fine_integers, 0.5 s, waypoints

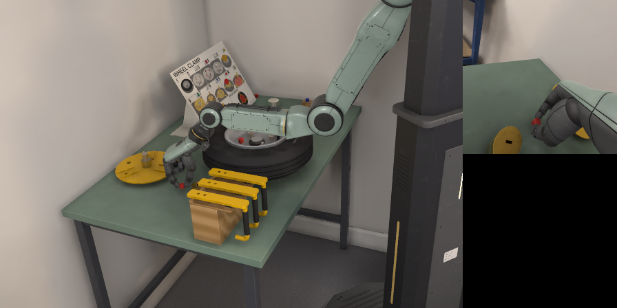R 463 514 774, 0 0 -100, 54 84 0, 4, tips 19 39 148, 22 70 150, 8 54 76, -13 51 68. Base. Camera -956 907 1647, 82 -33 -47, -42 -91 -8
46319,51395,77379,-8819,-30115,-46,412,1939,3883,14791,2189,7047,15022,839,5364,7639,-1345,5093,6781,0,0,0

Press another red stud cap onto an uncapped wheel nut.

45653,44243,88480,-9780,-29862,37,0,2045,4807,14546,2339,5978,14693,836,5312,7658,-1342,5055,6815,7,0,-2
